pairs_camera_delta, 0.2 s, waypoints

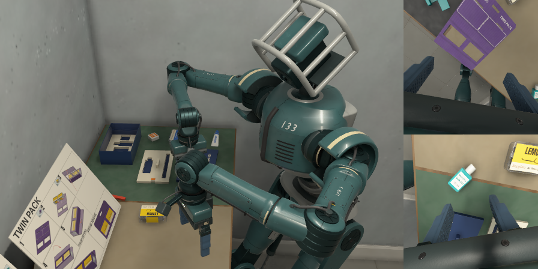R -42 121 1516, 1 84 54, -94 19 -28, 56. L -18 247 1109, 2 84 54, -43 -48 76, 110. Base. Camera 1061, -2 -84 -54

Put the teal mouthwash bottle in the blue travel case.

R: position x=+18 y=+36 z=+18 rotation rx=+0.4 ry=+21.1 rz=+13.4 | L: position x=+0 y=+0 z=+0 | base forward=+0 left=+0 turn_left=+0.0
